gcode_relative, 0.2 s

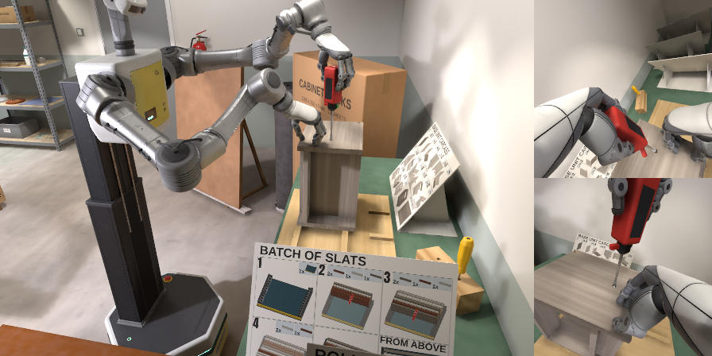R 683 -70 1077, 4 36 -93, 100 -2 3, 24, tips 15 31 134, 24 70 136, 7 71 135, -11 71 131. L 750 -34 1234, 1 1 -100, -83 56 -1, 35, tips 14 -25 134, 27 -75 135, 7 -76 135, -12 -65 130. Base. Camera 807 -1200 1509, -20 87 -45, 98 21 -3

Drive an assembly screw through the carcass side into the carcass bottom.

T1 G91 G1 X0.0 Y0.0 Z0.0 A0.0 B0.0 C0.0 S23.7
T2 G91 G1 X-0.2 Y-0.2 Z-0.8 A0.0 B0.0 C0.0 S19.8
T2 M100 (thumb) 0.0 -0.5 -1.0
T2 M100 (ring) 0.0 -3.0 1.0
